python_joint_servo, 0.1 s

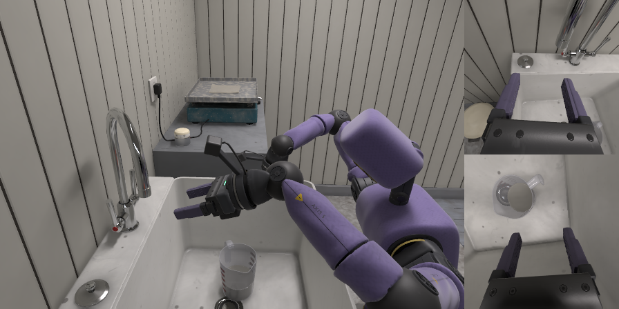R joints -4 123 26 120 107 -64 48, 384 -232 322, 33 1 -94, -6 -100 -3, 55. L joints 145 43 -98 94 72 -59 52, 527 130 535, 92 -13 -36, -14 -99 0, 55. Torso joints 165. Camera 417 586 853, 6 -90 -43, -100 -6 -1
right.servo_j([-0.070, 2.151, 0.446, 2.102, 1.869, -1.113, 0.832])
right.gripper.move(0.055)
left.servo_j([2.532, 0.756, -1.718, 1.644, 1.259, -1.038, 0.910])
left.gripper.move(0.055)
torso.move(0.165)

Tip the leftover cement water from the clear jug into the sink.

right.servo_j([-0.158, 2.185, 0.408, 2.202, 1.639, -0.919, 1.061])
left.servo_j([2.560, 0.925, -1.718, 1.820, 1.274, -1.116, 0.915])
